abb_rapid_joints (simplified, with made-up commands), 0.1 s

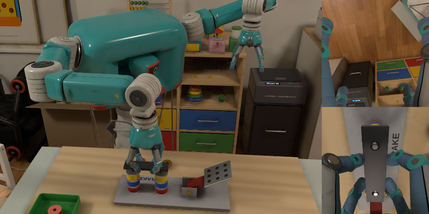R joints 94 48 -73 69 96 -95 -57, 586 -236 106, 0 0 -100, -13 99 0, 38, tips 0 -26 122, 25 0 122, 0 26 122, -26 0 122. L joints 93 91 -61 126 -65 97 -31, 353 322 182, 0 0 -100, 0 -100 0, 126, tips 0 73 123, 73 0 123, 0 -73 123, -73 0 123. Torso joints 298. Camera 1215 -562 684, -75 44 -50, 52 86 -2
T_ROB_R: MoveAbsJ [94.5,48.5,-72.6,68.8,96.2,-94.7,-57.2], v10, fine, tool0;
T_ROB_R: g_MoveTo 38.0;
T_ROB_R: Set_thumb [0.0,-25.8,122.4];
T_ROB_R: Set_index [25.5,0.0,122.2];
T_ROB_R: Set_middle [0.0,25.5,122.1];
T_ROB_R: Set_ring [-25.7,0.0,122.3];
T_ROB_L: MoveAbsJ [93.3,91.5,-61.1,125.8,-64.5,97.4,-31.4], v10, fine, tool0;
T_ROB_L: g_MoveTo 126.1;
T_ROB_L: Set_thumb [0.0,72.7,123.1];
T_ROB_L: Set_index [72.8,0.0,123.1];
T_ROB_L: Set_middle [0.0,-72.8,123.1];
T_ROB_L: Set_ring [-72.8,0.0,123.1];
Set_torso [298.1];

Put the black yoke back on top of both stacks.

T_ROB_R: MoveAbsJ [95.2,48.7,-74.1,69.0,97.2,-93.8,-57.7], v60, fine, tool0;
T_ROB_R: g_MoveTo 23.5;
T_ROB_R: Set_thumb [0.0,-15.8,118.4];
T_ROB_R: Set_index [11.4,0.0,117.0];
T_ROB_R: Set_middle [0.0,11.2,116.2];
T_ROB_R: Set_ring [-10.3,0.0,116.2];
T_ROB_L: MoveAbsJ [93.4,91.5,-61.0,125.7,-64.4,97.5,-31.4], v10, fine, tool0;
Set_torso [297.1];
